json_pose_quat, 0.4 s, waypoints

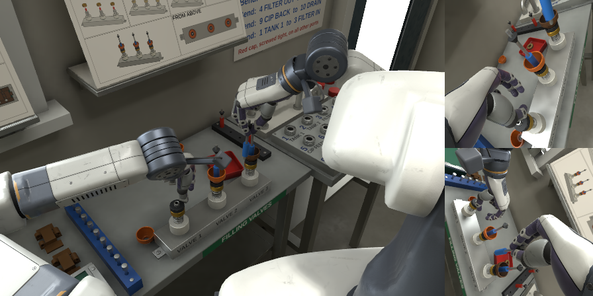R 534 47 1052, 24 6 -97, 20 97 11, 0, tips 15 41 124, 24 51 125, 6 53 125, -10 42 60, -21 40 54. L 486 192 918, 0 0 -100, -99 12 0, 25, tips 16 -33 122, 24 -73 125, 6 -73 126, -10 -40 66, -21 -39 59. Base. Camera -88 152 1484, 79 -6 -61, -8 -100 0
{"right": {"position": [0.534, 0.047, 1.052], "rotation": [0.118, 0.106, 0.986, 0.041], "gripper": 0.000, "thumb": [0.015, 0.041, 0.124], "index": [0.024, 0.051, 0.125], "middle": [0.006, 0.053, 0.125], "ring": [-0.010, 0.042, 0.060], "little": [-0.021, 0.040, 0.054]}, "left": {"position": [0.486, 0.192, 0.918], "rotation": [0.000, 0.663, -0.749, -0.001], "gripper": 0.025, "thumb": [0.016, -0.033, 0.122], "index": [0.024, -0.073, 0.125], "middle": [0.006, -0.073, 0.126], "ring": [-0.010, -0.040, 0.066], "little": [-0.021, -0.039, 0.059]}, "base": [0.000, 0.000, 0.000]}

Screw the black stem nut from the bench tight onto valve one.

{"right": {"position": [0.533, 0.048, 1.053], "rotation": [0.119, 0.106, 0.986, 0.041], "thumb": [0.016, 0.045, 0.123], "index": [0.023, 0.049, 0.125], "middle": [0.006, 0.051, 0.124], "ring": [-0.010, 0.042, 0.059]}, "left": {"position": [0.465, 0.210, 0.916], "rotation": [0.000, 0.665, -0.747, -0.001], "gripper": 0.041, "thumb": [0.021, -0.016, 0.125], "index": [0.023, -0.073, 0.125], "middle": [0.006, -0.073, 0.125], "ring": [-0.010, -0.040, 0.065]}}
